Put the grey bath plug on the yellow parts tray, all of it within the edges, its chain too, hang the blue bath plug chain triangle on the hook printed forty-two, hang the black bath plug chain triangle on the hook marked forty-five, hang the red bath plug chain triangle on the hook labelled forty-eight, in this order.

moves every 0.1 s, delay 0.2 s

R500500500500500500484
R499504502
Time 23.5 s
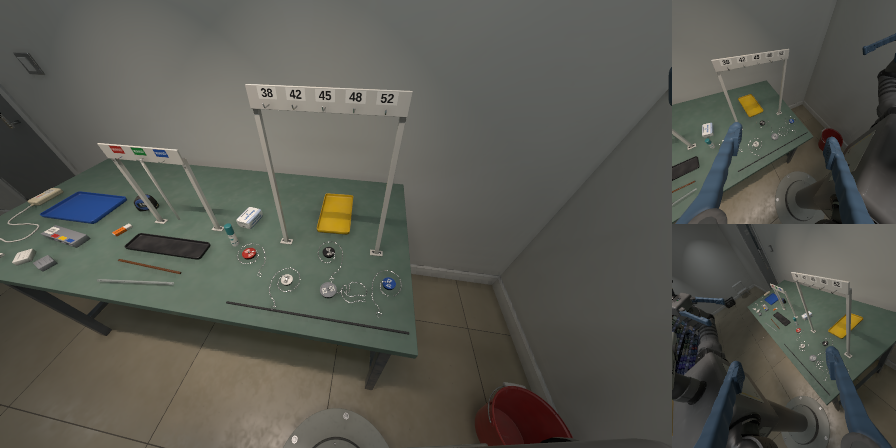C544 R559509289424552539558526578124e645550270 L444514283560557556567503426124e352540257

R498509505500500498468
R496522513499500496500
R493536521499500493460
R489551530498501491478
R487562536498501489480e500525499
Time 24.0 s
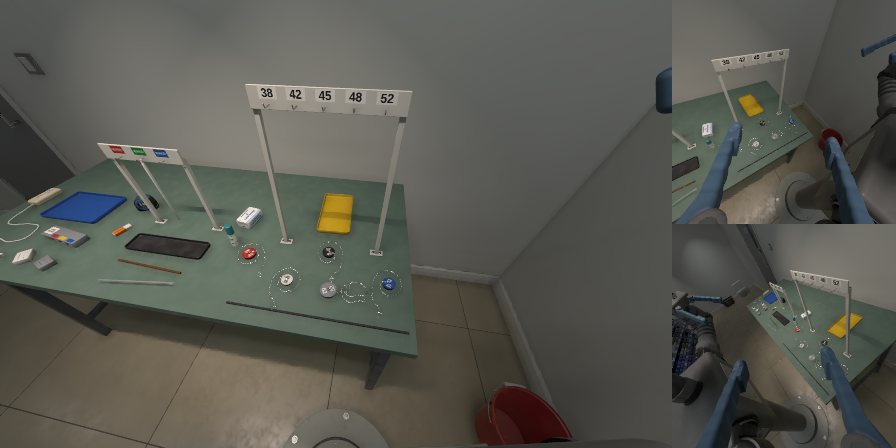C544 R558511290425553539558525577098e645551269 L444514283560557556567503426124e352540257

R486569539497501488500e499525501
R485572541497502488492e498524502
R485574542497502488500e498521503
R485574542498502488497e496519506
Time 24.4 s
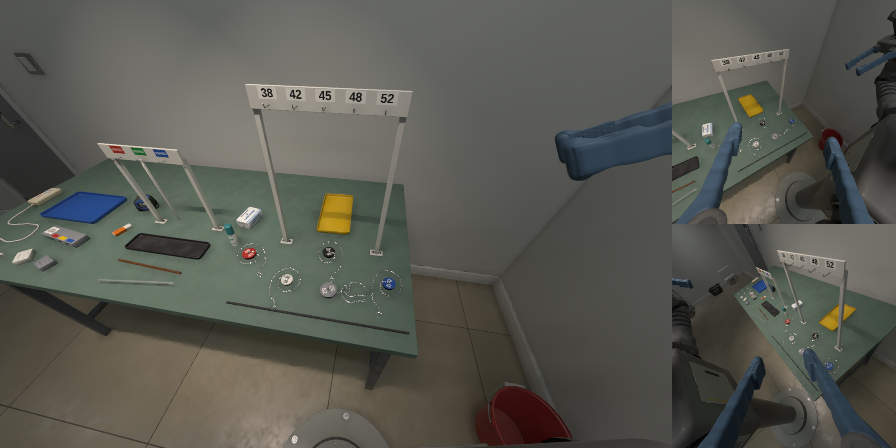C544 R554529301431562538561521577060e645559269 L444514283560557556567503426124e352540257

R485574542498502488500
R485574541497503488500
R484574539497503489500
R483575537497503489500
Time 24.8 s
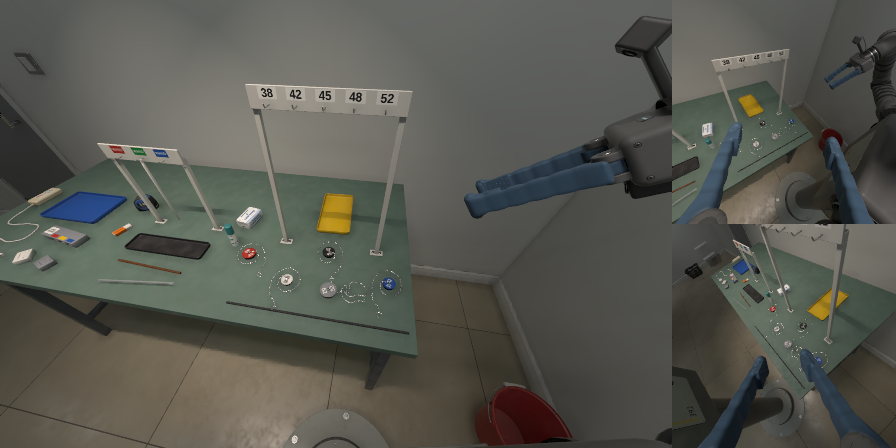C544 R549553315440571537565515575050e644565270 L444514283560557556567503426124e352540257

R481576533497503489500
R480577530497504489500
R478579525496504489500
R478580520496504490500e475532525
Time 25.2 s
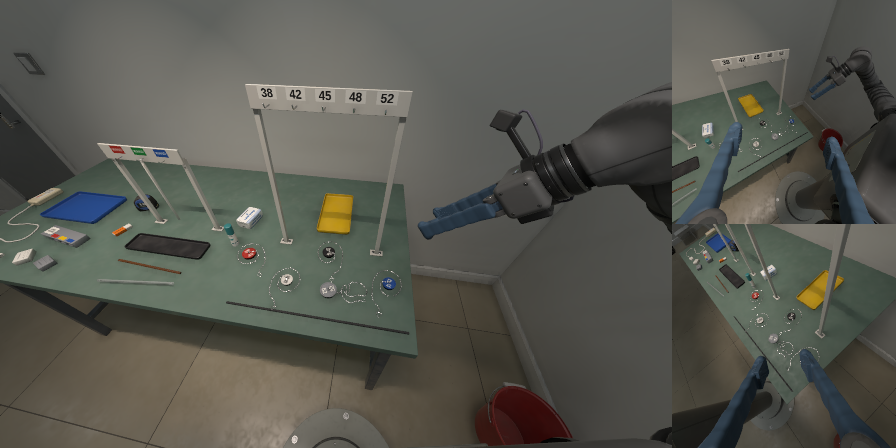C544 R544578328451580535568510573050e640572277 L444514283560557556567503426124e352540257

R477581517496504490500
R476581515496504491500
R476581514497504491500
R475581513497504492500
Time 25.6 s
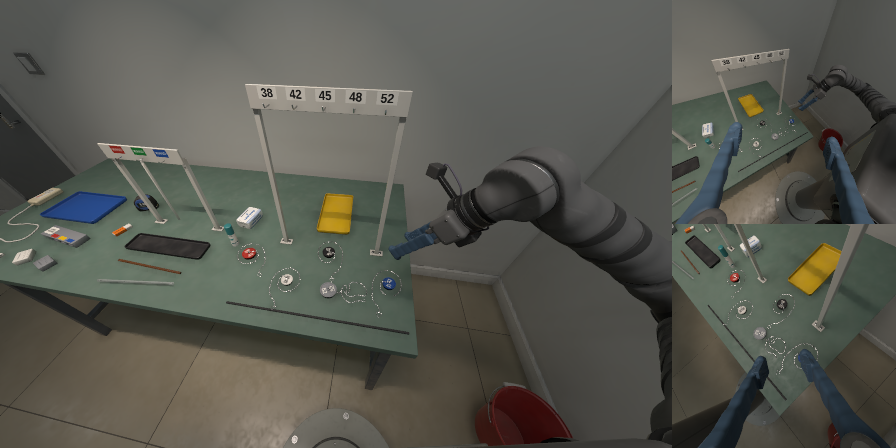C544 R537603335461586532572506570050e632582285 L444514283560557556567503426124e352540257

R477577512497504492500
R478571511498504494500
R482557510499503495500e478520510
R487542507499502497500e485511508
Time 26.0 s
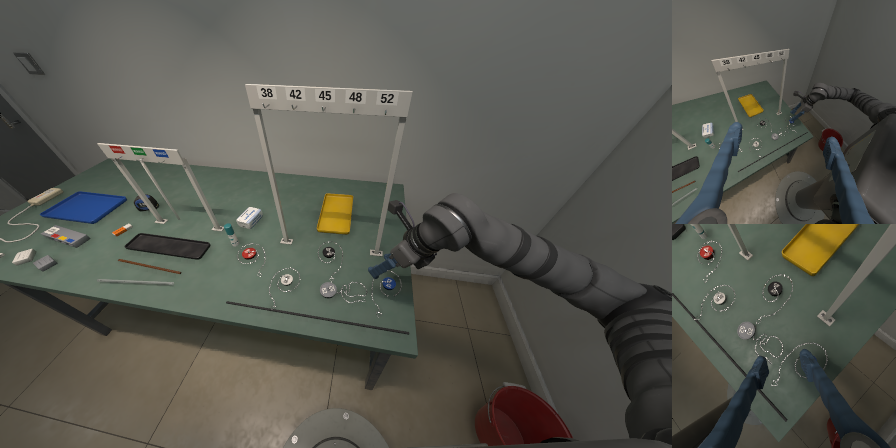C544 R529630339470591529575503567050e623593290 L444514283560557556567503426124e352540257

R493525505
R497513503500501499500
hold
hold
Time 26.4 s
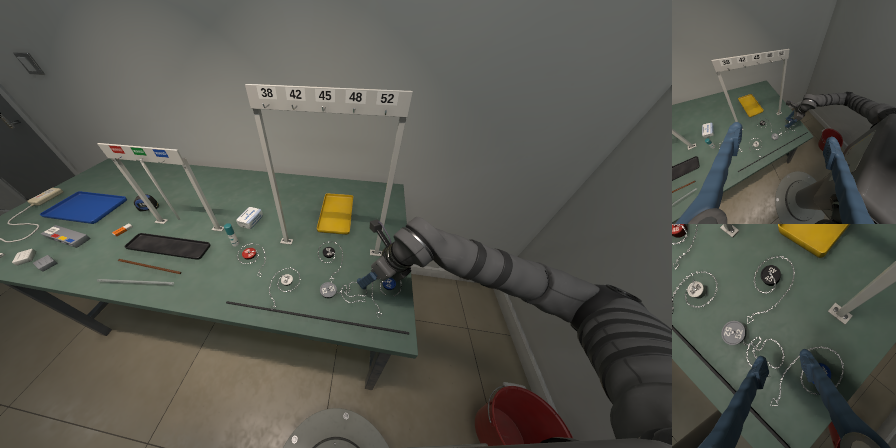C544 R524645342475593528576501565050e617598293 L444514283560557556567503426124e352540257

R500500500
hold
R499500500500500500460
R498503502500499500460
R495507504500497500460
R492513508500495500500
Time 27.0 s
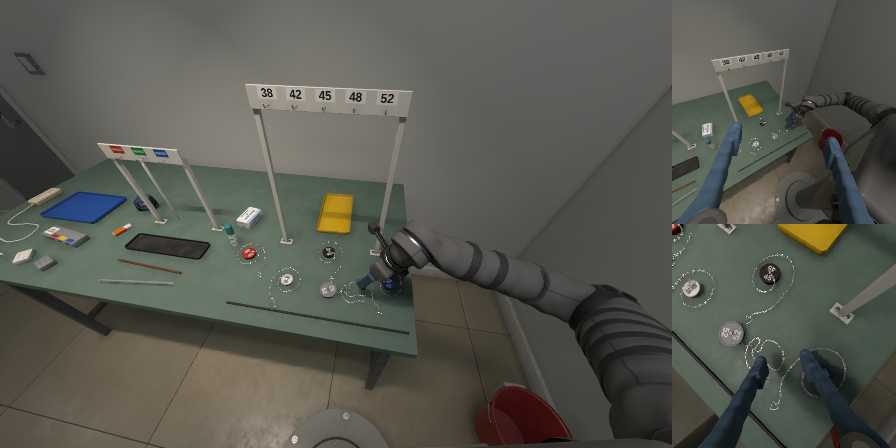C544 R524647342476593529577500564050e617599293 L444514283560557556567503426124e352540257

R489518510500493500460
R489520510500493500478
R491520508500494500500
R494518505
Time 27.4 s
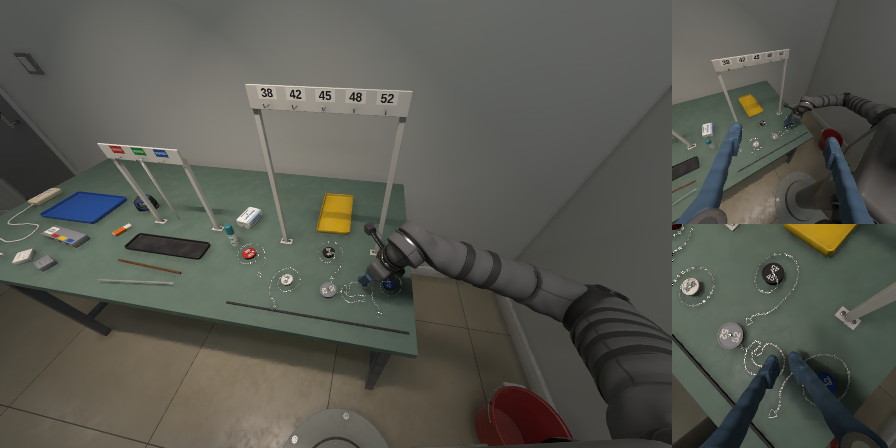C544 R522650344475593527574500568007e615600294 L444514283560557556567503426124e352540257

R497515502
R499512501
R500509500
R500507500
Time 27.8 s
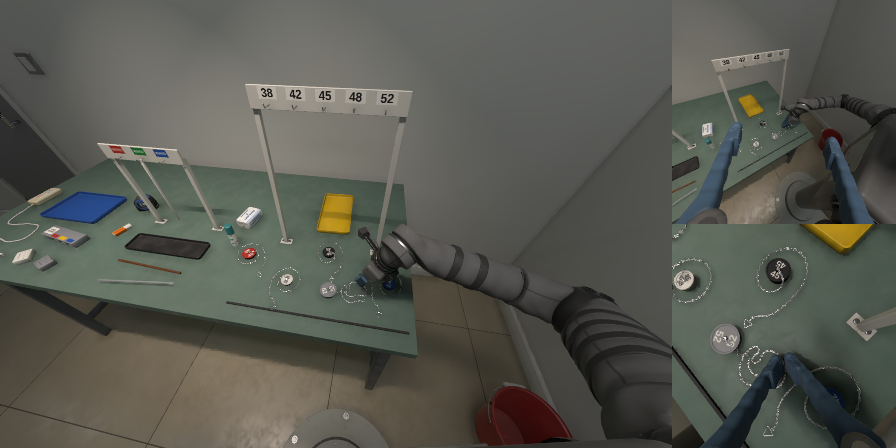C544 R519656346473593526570500571004e612603294 L444514283560557556567503426124e352540257

R500505500
hold
R500503500500500500495
hold
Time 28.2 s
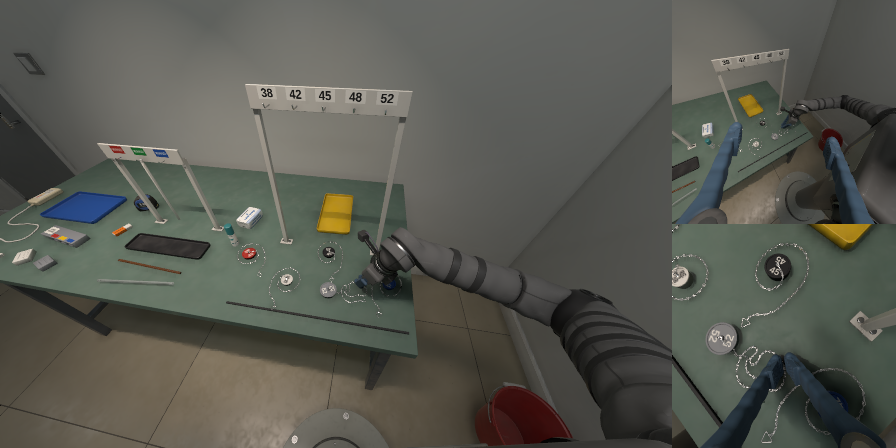C544 R519658346473593526570500571004e612604294 L444514283560557556567503426124e352540257

hold
hold
hold
hold
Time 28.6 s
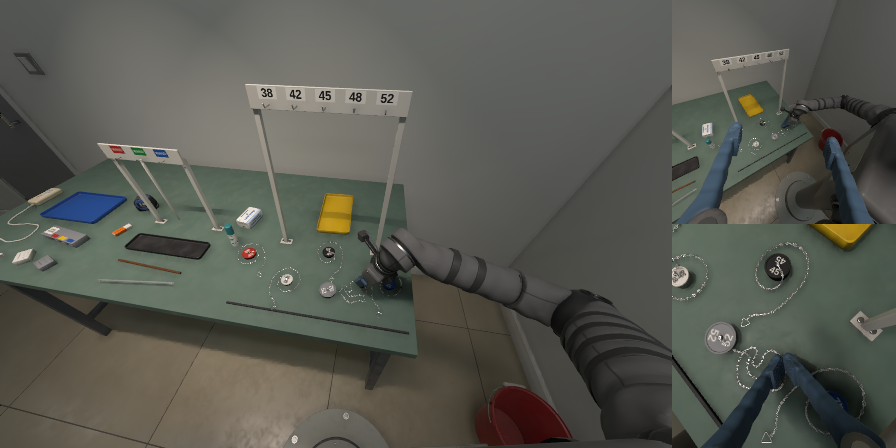C544 R519658346473593526570500571000e612604294 L444514283560557556567503426124e352540257

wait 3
R500501500
R500498500
R499492500
R498484499
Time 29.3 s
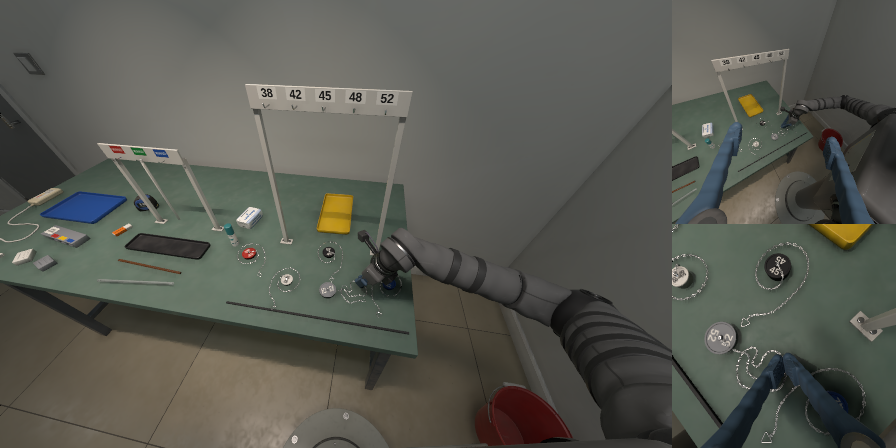C544 R519658346473593526570500571000e612604294 L444514283560557556567503426124e352540257

R493474498501502501500
R486466497503504502500
R475457495505507504500e491482521
R467451493506509505500e486470530
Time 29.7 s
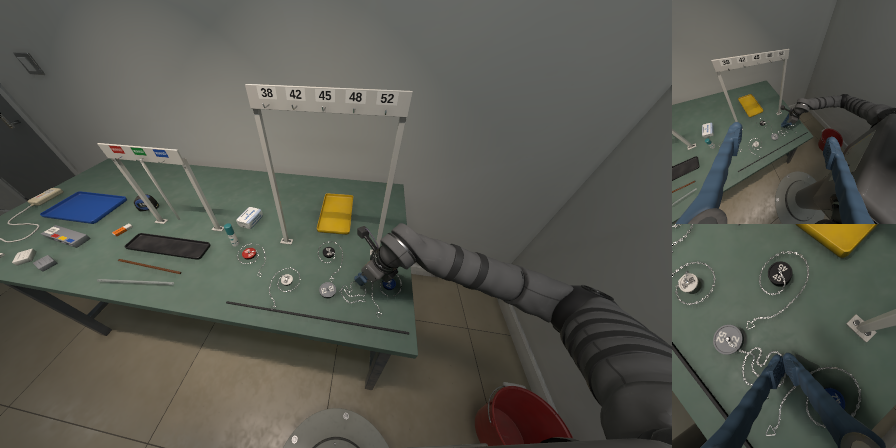C544 R518653346473592527571500571000e612602295 L444514283560557556567503426124e352540257

R460446491507510506500e481459539
R457444490507511506500e474451543
R458443489507511506500e470444543
R462443490507510506500e468438540
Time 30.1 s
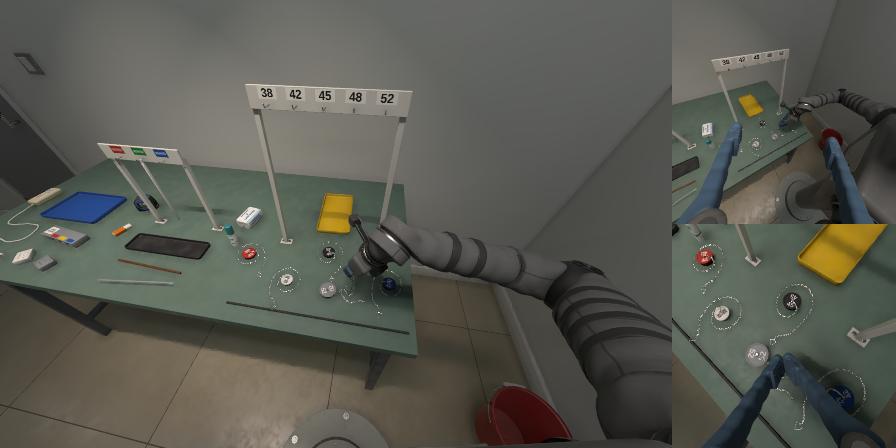C544 R507637344471589536577499563000e608594303 L444514283560558556567503426124e352540257

R471444492505508505500e473435532
R480445495503506503500e479440523
R489446497
R495447499
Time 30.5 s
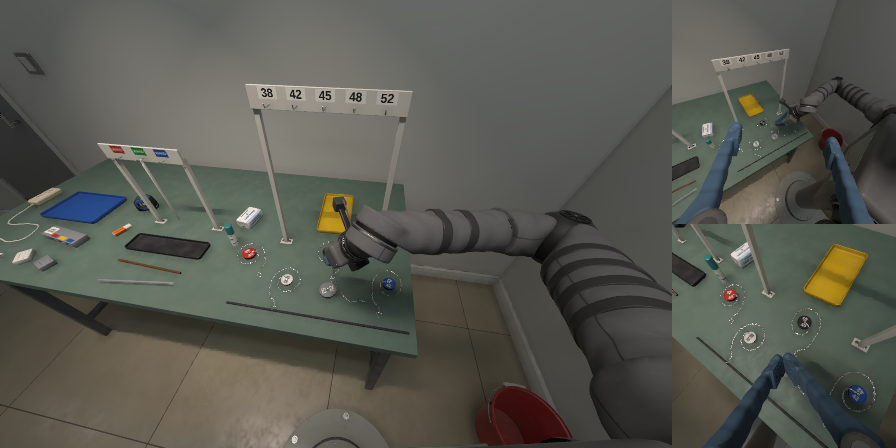C544 R496618341470584546584500554000e599575317 L444514283560558556567503426124e352540257

R498451500
R499456500
R500467500
R499477500
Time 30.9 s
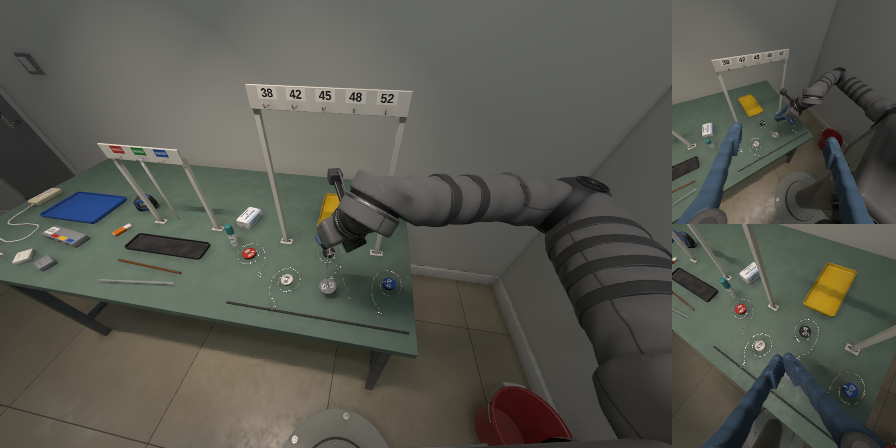C544 R494602340471583547585500553000e595560320 L444514283560557556567503426124e352540257

R500487500
hold
hold
hold
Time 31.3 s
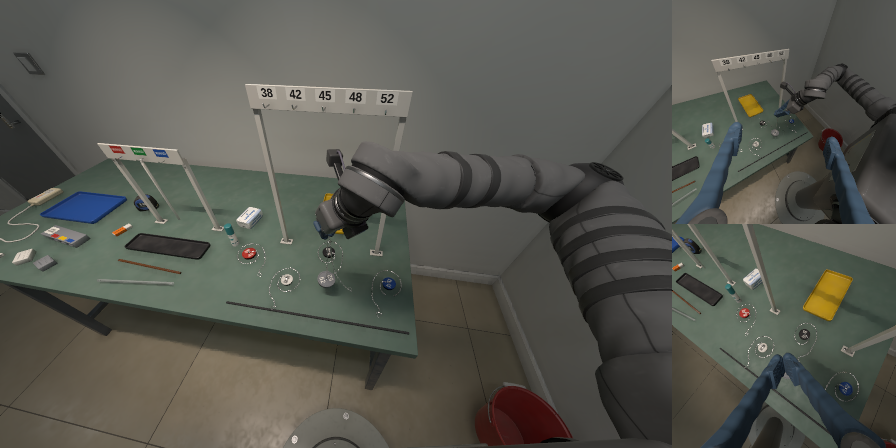C544 R494594340471583547585500553000e594555321 L444514283560557556567503426124e352540257

hold
hold
hold
hold
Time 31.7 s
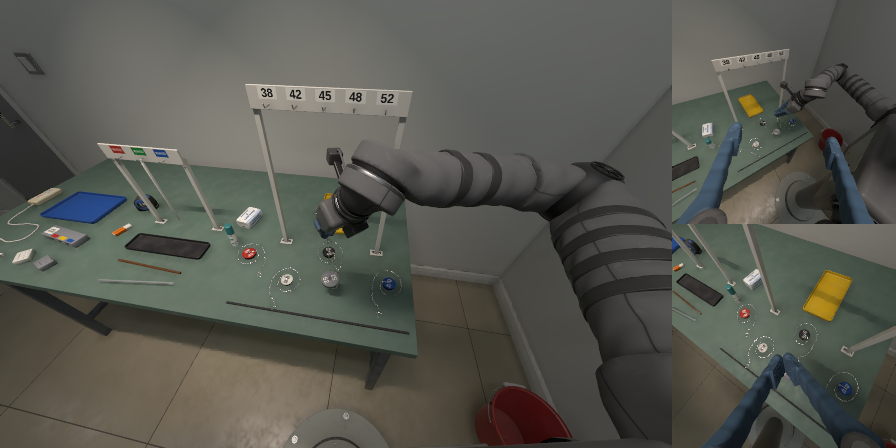C544 R494594340471583547585500553000e594554321 L444514283560557556567503426124e352540257

hold
hold
hold
hold
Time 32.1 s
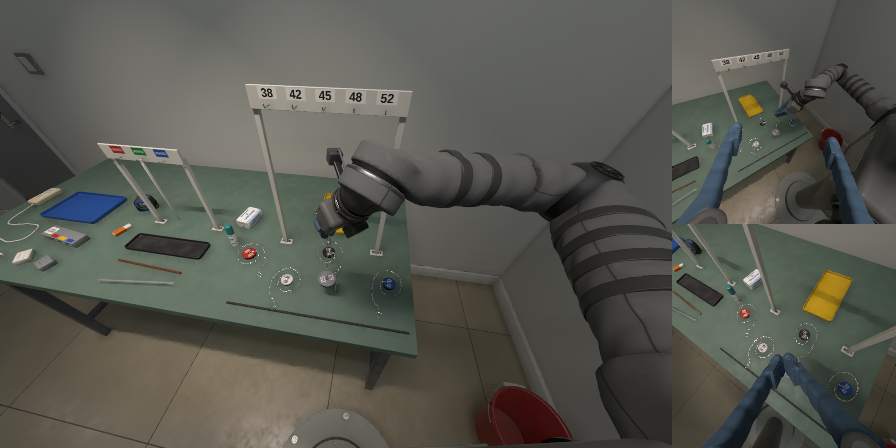C544 R494594340471583547585500553000e594554321 L444514283560557556567503426124e352540257

hold
hold
hold
hold
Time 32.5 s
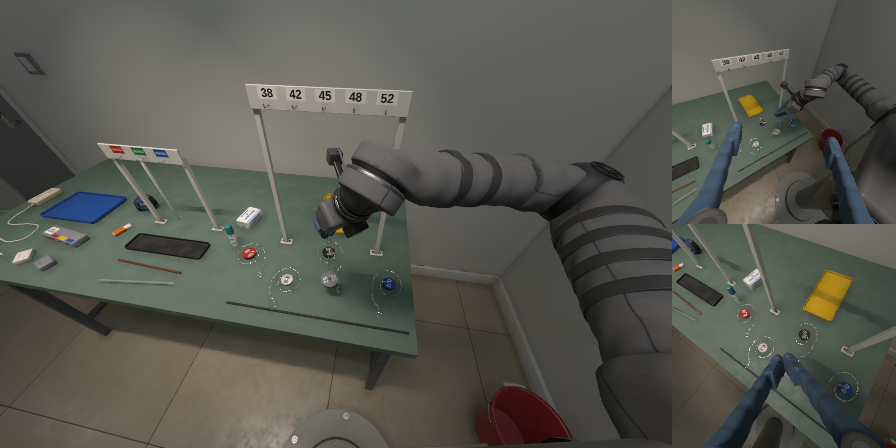C544 R494594340471583547585500553000e594554321 L444514283560557556567503426124e352540257

hold
hold
hold
hold
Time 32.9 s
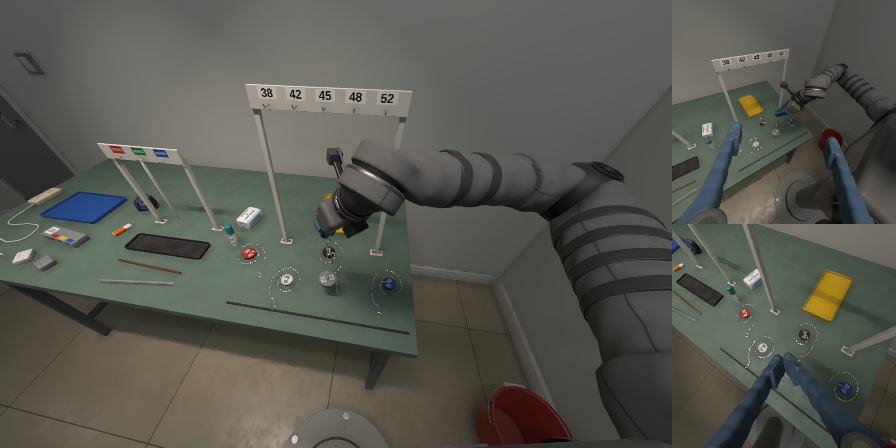C544 R494594340471583547585500553000e594554321 L444514283560557556567503426124e352540257

hold
hold
hold
hold
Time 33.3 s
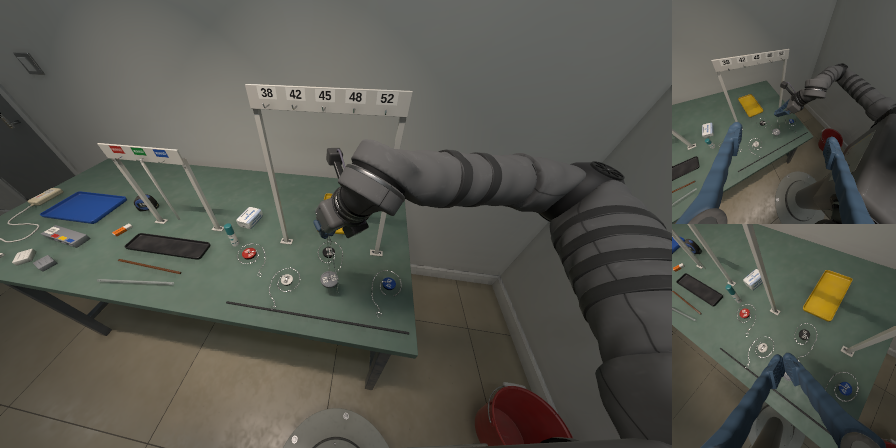C544 R494594340471583547585500553000e594554321 L444514283560557556567503426124e352540257

hold
hold
hold
hold
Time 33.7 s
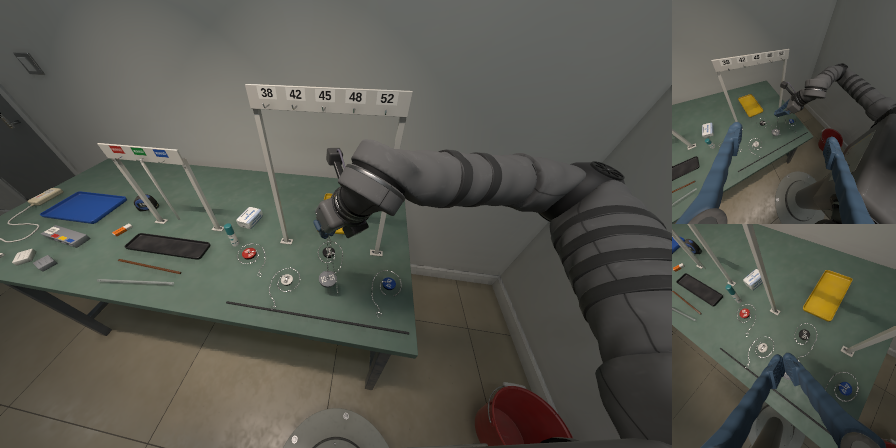C544 R494594340471583547585500553000e594554321 L444514283560557556567503426124e352540257

hold
hold
hold
hold
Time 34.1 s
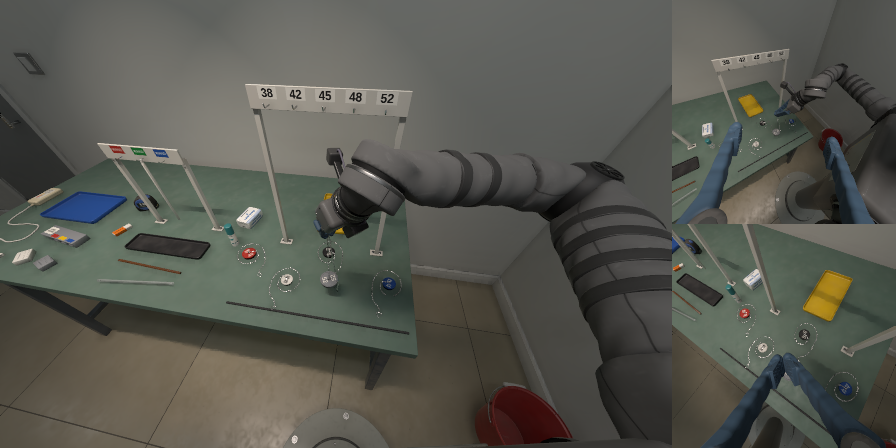C544 R494594340471583547585500553000e594554321 L444514283560557556567503426124e352540257

hold
hold
hold
hold
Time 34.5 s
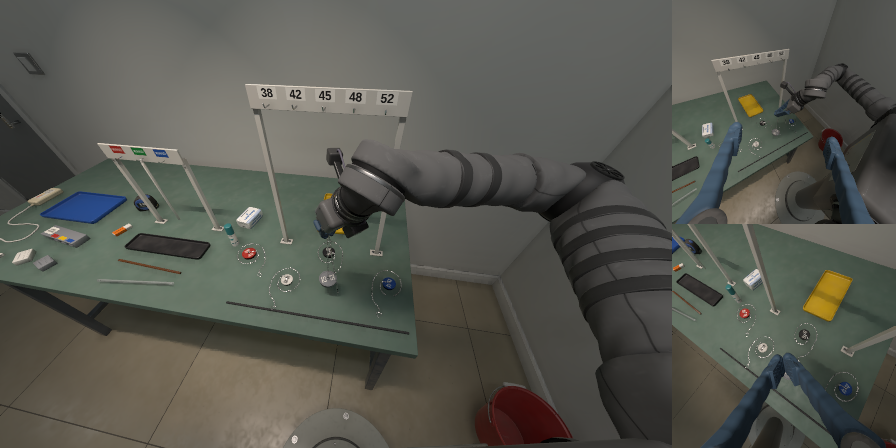C544 R494594340471583547585500553000e594554321 L444514283560557556567503426124e352540257

hold
hold
hold
hold
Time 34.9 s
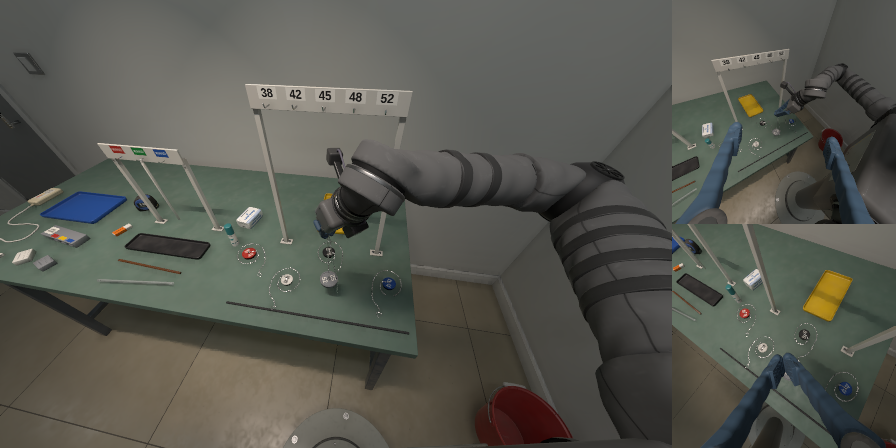C544 R494594340471583547585500553000e594554321 L444514283560557556567503426124e352540257

hold
hold
hold
hold
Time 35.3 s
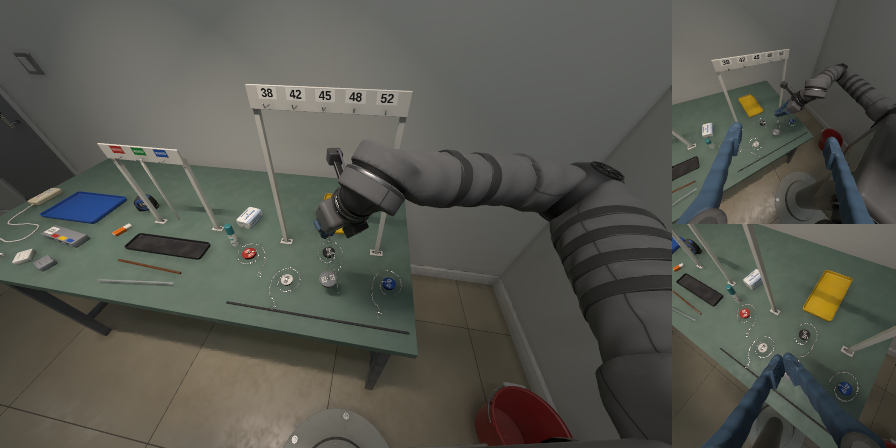C544 R494594340471583547585500553000e594554321 L444514283560557556567503426124e352540257

hold
hold
hold
hold
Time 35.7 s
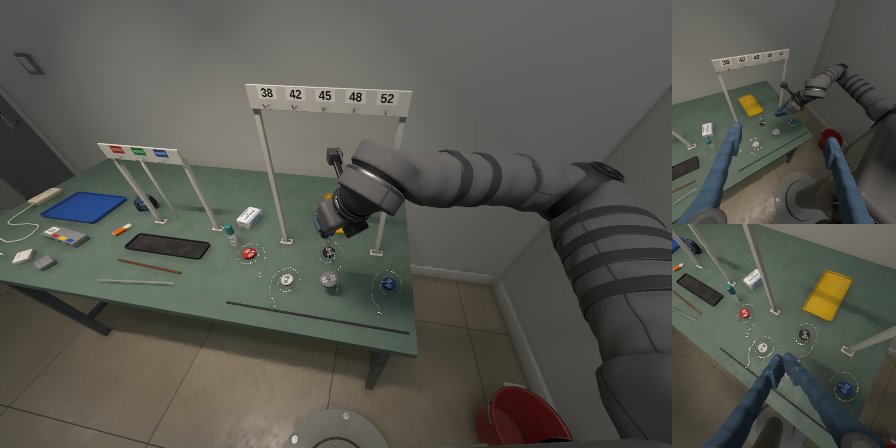C544 R494594340471583547585500553000e594554321 L444514283560557556567503426124e352540257

hold
hold
R500500501501500501500
R500500503502501501500
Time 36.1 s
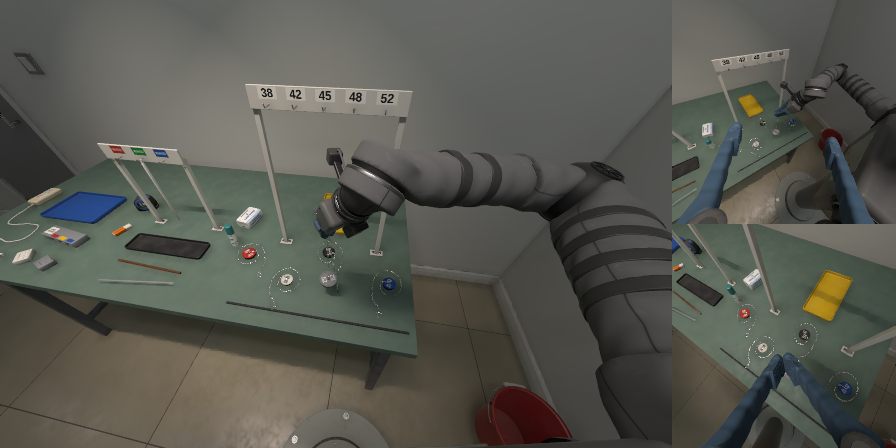C544 R494594340471583547585500553000e594554321 L444514283560557556567503426124e352540257

R501499507504503501500
R501498510506505502500
R501497514508507502500e499492500
R501497518510508503500e498491501
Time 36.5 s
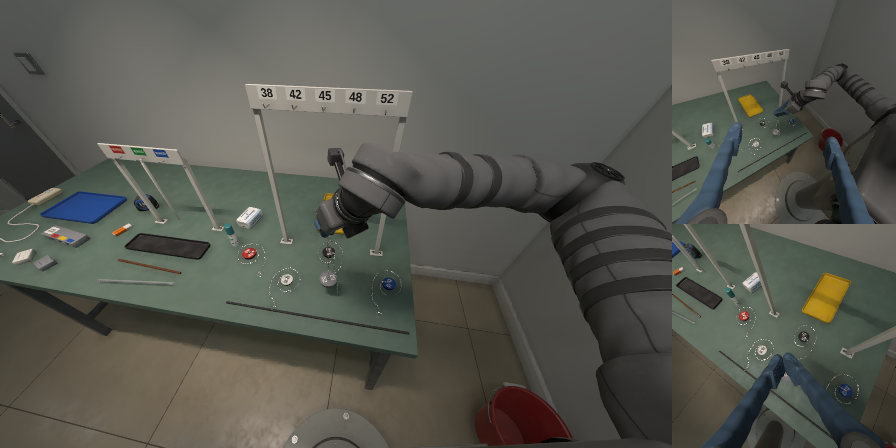C544 R494594342471582550586500551000e594554321 L444514283560557556567503426124e352540257

R501496523513510504500e496489501
R501496527515512505500e494477501
R501495530517514505500e486443498
R502494533519515506500e472406492
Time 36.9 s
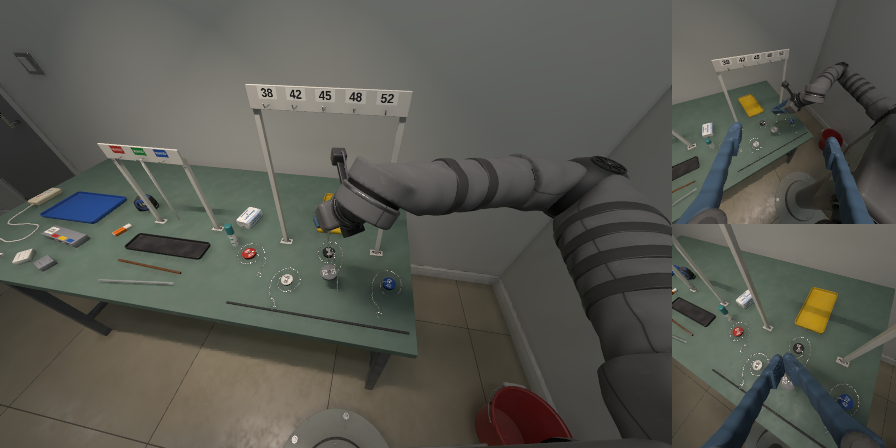C544 R494593348473574562590497543000e594552321 L444514283560557556567503426124e352540257

R503494537519516506500e451382482
R506494541519516506500e428380471
R508494546517516505500e416398466
R510493550516515505500e414426466
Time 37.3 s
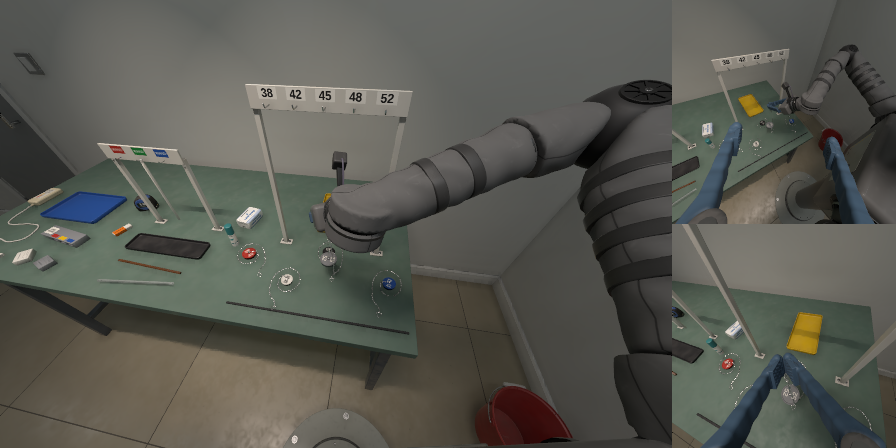C544 R494591359481558579596496526000e586528320 L444514283559558556567503426124e352540257

R509493553514513504500e426456474
R507494555512510504500e441480484
R504496557509508503500e461498496
R503497559507506502500e478510505
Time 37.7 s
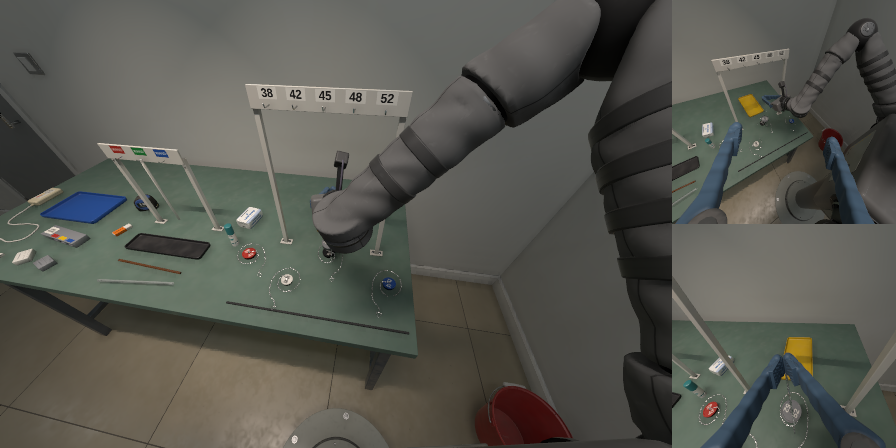C544 R496589375491541591599498511000e560501310 L444514284559558556567503426124e352540257

R503499559e492518512
R503501559502503501500e502522516
R502502556e506524517
R502502552e507524516
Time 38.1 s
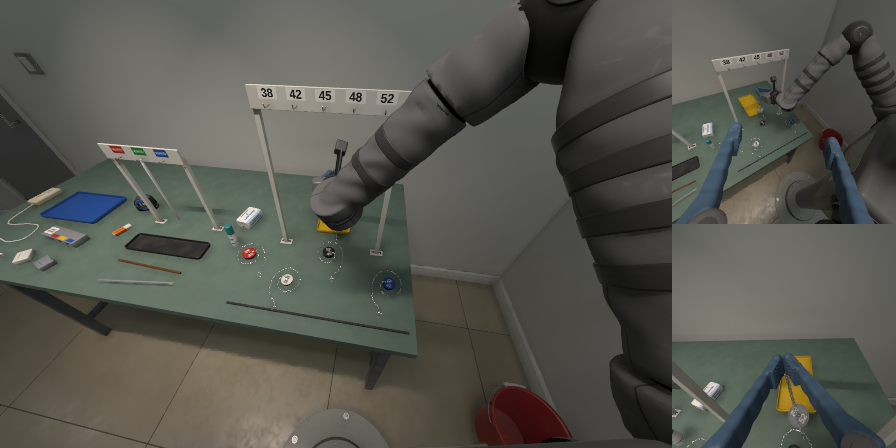C544 R498588394496534594600499504000e550502310 L444514283560557556567503426124e352540257

R502502546e507522514
R502502539e510523514
R502503532
R501503526
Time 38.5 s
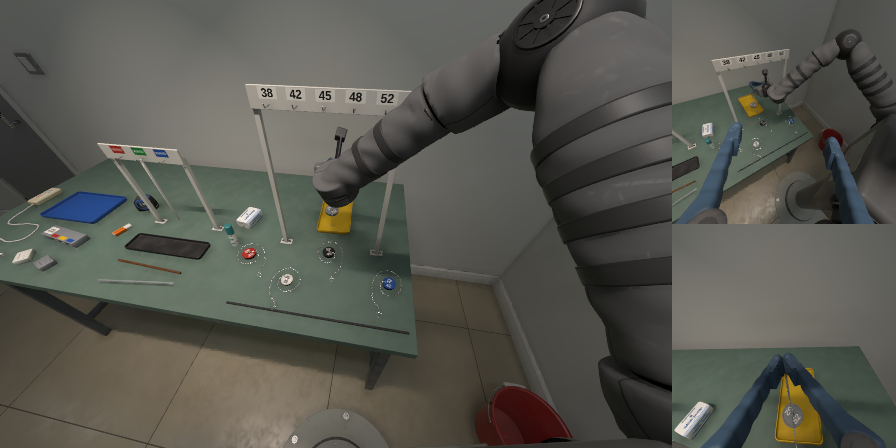C544 R498588411497533594600500503000e551509315 L444514283560557556567503426124e352540257

R501505519499499500500
R500508513498499500500e507514508
R500515507496500500500e511517509
R500522503494500500500
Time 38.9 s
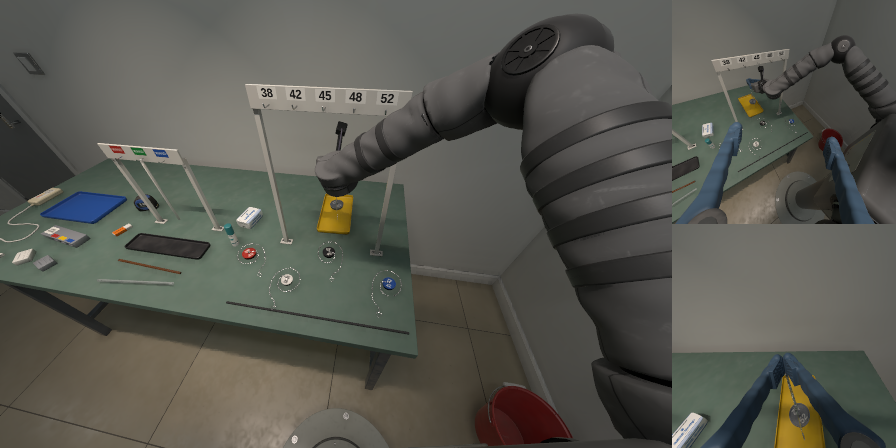C544 R499589419497534594600500503000e553514318 L444514283560557556567503426124e352540257

R500531501491500500500
R500536501490500500500
R500540501489500500500
R500541502489500500500e505528510
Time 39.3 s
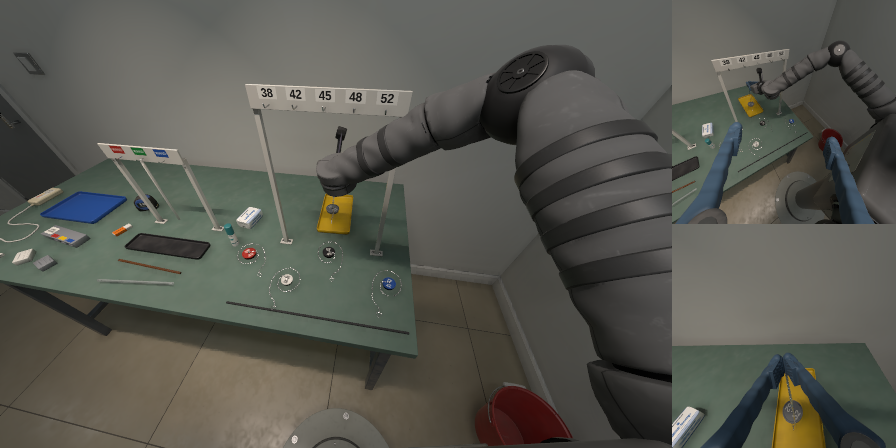C544 R499596420497541591600500503000e556520321 L444514283560557556567503426124e352540257

R501542505490500500500e505532510
R501543508491499500500e502534510
R502544511493499500500e497534509
R501545513495499500500
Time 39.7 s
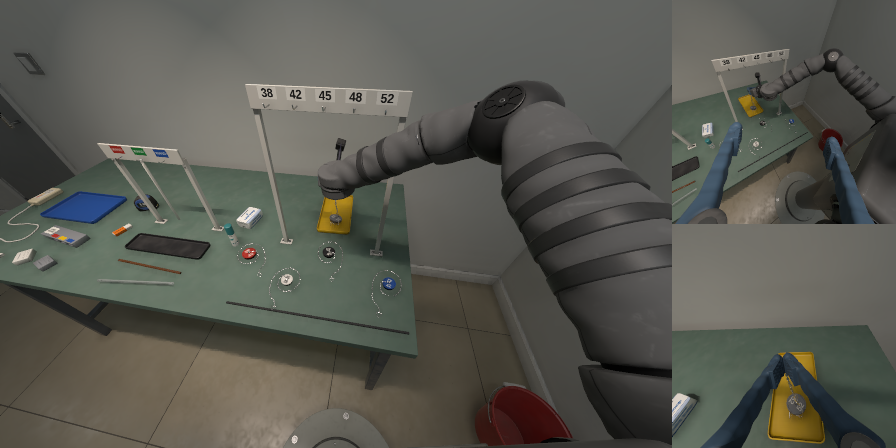C544 R499609422498551586600500503000e557529324 L444514283560557556567503426124e352540257

R502546514495500500500
R502546514495500500500
R502545515495500500500e495546504
R501545515496500500500
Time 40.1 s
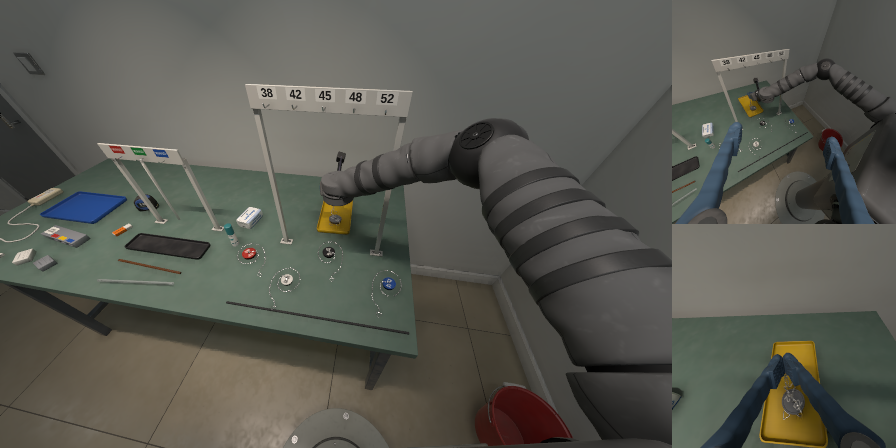C544 R499624426497557582600500503000e555540326 L444514283560557556567503426124e352540257

R502545515496500500500
R502545514496500500500
R501542513496500500500
R501538512497500500500
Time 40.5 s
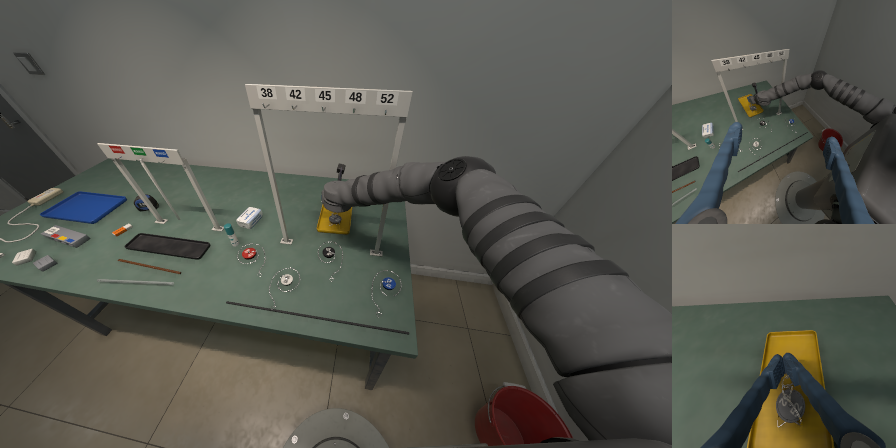C544 R500639431497562579600500503000e552555327 L444514283560557556567503426124e352540257

R500529510498499500500
R501520507e491528495
R501511504499500500500e496518496
hold
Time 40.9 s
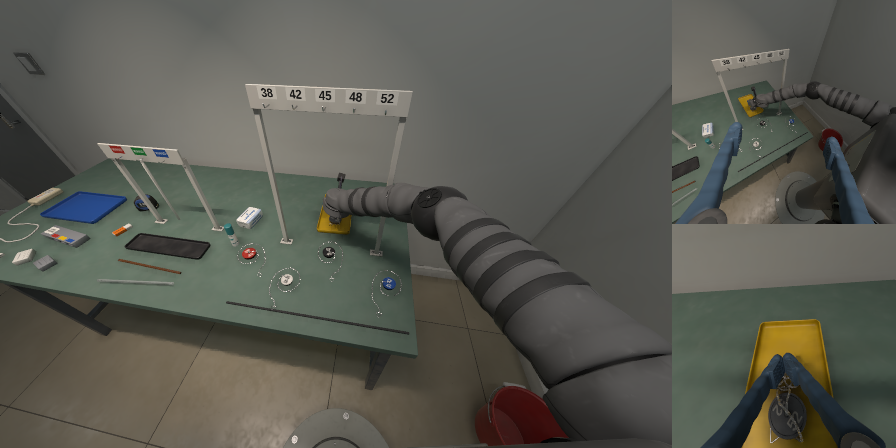C544 R500651435497565576600500504000e547568326 L444514283560557556567503426124e352540257

hold
hold
hold
hold
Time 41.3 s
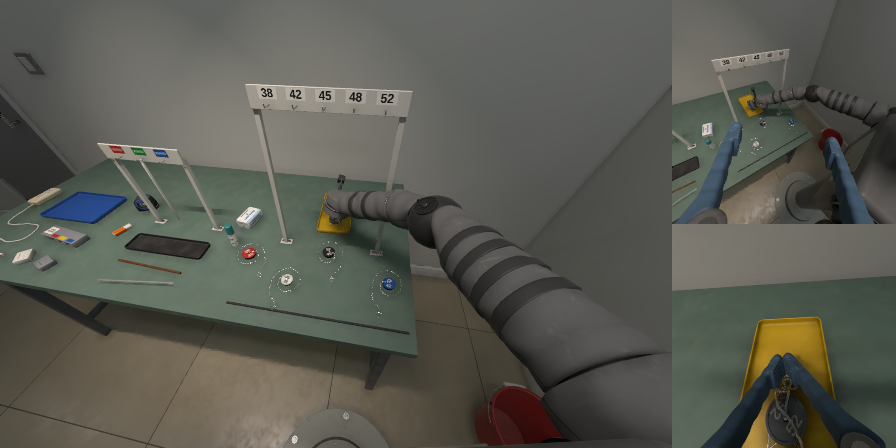C544 R501653435497565576600500503000e546573325 L444514283560557556567503426124e352540257

hold
hold
R500500500500500500514
hold
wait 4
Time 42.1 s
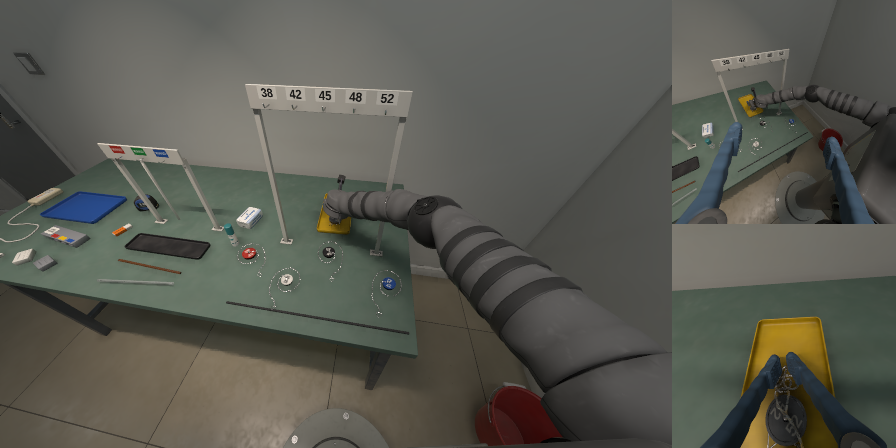C544 R501653435497565576600500503014e546573325 L444514283560557556567503426124e352540257

hold
R500498500
R500494500
R500487498
R500480495499499500500
R500474484497499499500
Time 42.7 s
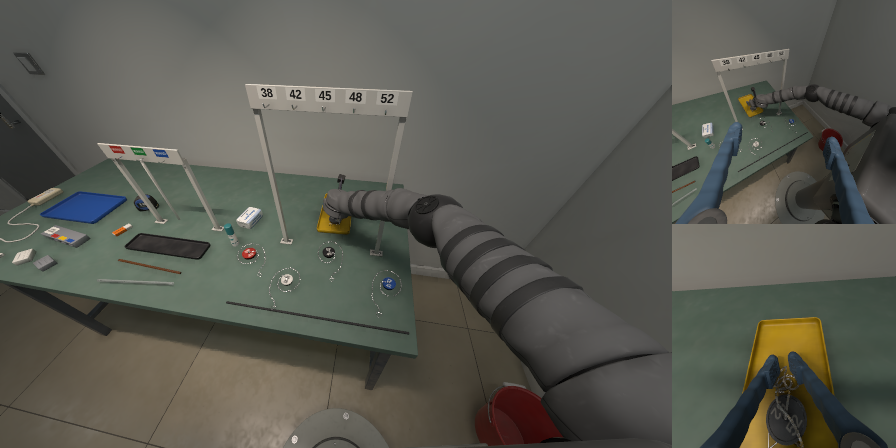C544 R501652435498565576600500503014e546572325 L444514283560557556567503426124e352540257

R501471470494498499500 L500500500500500500489
R503471453491498499500 L502503503
R504473437489497499500e541441502 L505506508499499501479
R505474427487496499500e540441497 L511515519498498502500
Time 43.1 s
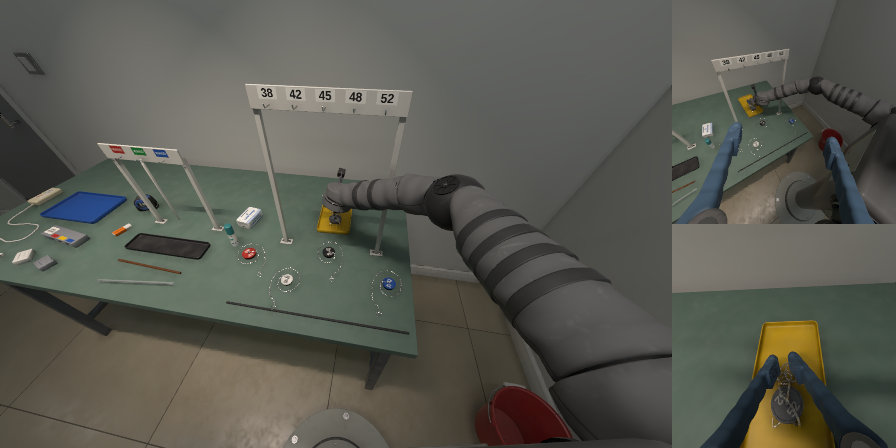C544 R501644429497568574600500504014e552563327 L444514283560557556567503426123e352540257

R506476421486495499500e538444493 L518524530497498503489
R508476419485495499500e537449490 L526534541496497503500
R510477419486494498500e536453487 L531540550496496504489
R513477419486493498500e536457485 L535544555496495504500
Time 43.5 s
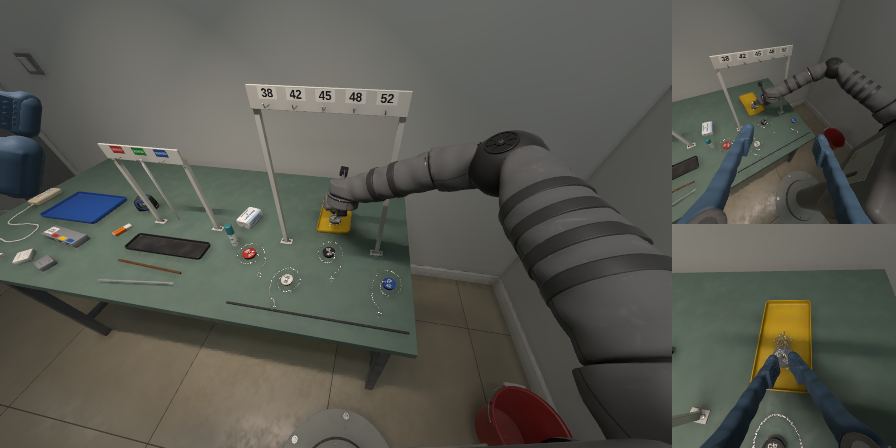C544 R502635407494576565600500509014e565545327 L448519290557560556568503427092e353540260

R516478419487492497500e536460483 L537547557496494504487
R518478420487491497500e536463481 L538548556495494504500
R519478421488491498503e536466479 L539549554495493505487
R524474429490491498500 L541551549495492505500
